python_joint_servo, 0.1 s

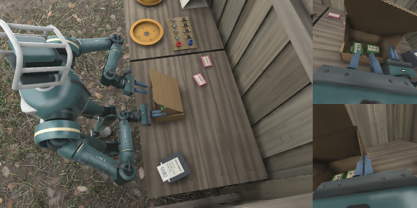R joints 65 36 -102 120 -32 -93 -77, 513 -112 113, 100 -5 2, -5 -100 -2, 2. L joints 61 25 -77 135 8 -100 -99, 435 26 146, 86 -17 -49, -14 -99 9, 28. Torso joints 363. Base. Camera 407 -508 1171, 7 39 -92, 99 -16 0
right.servo_j([1.133, 0.621, -1.789, 2.087, -0.564, -1.617, -1.337])
right.gripper.move(0.002)
left.servo_j([1.060, 0.443, -1.339, 2.352, 0.138, -1.754, -1.728])
left.gripper.move(0.028)
torso.move(0.363)
base.move(0.000, 0.000, 0.000)

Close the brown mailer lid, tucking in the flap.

right.servo_j([1.131, 0.619, -1.790, 2.084, -0.573, -1.619, -1.333])
right.gripper.move(0.000)
left.servo_j([1.157, 0.396, -1.224, 2.356, 0.338, -1.814, -1.810])
